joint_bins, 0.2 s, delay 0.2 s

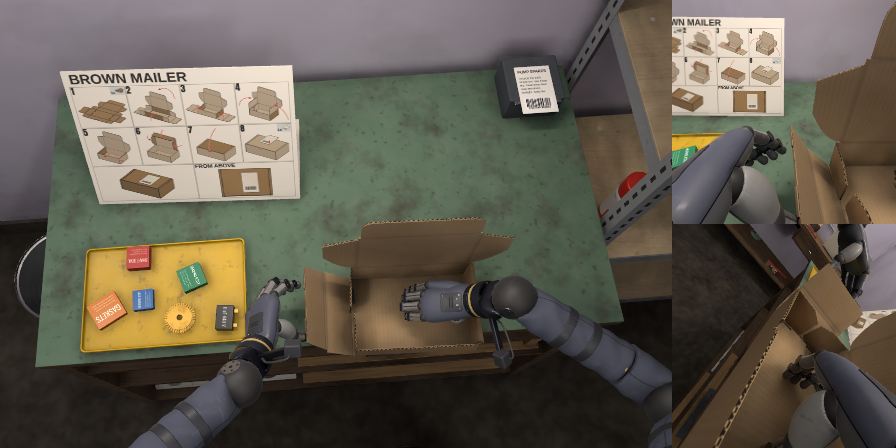R joints 42 28 -57 100 62 -63 -37, 491 -15 17, 19 1 -98, 6 100 2, 81, tips 14 -3 124, 19 94 125, 4 94 125, -12 95 122, -28 96 107. L joints 68 78 -95 123 23 -29 109, 497 238 96, 19 -58 -79, -97 -25 -6, 80, tips 15 0 125, 21 -95 126, 4 -95 125, -12 -95 122, -28 -96 106. Torso joints 681. Base. Camera 213 201 1266, 36 -3 -93, -8 -100 0

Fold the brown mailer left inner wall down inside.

128 128 128 127 129 128 127 211 128 128 128 128 128 128 128 128 128 128 128 128 128 128 128 152 109 120 123 188 102 89 218 128 128 128 128 128 128 128 128 128 128 128 128 128 128 128 128 128 128 128
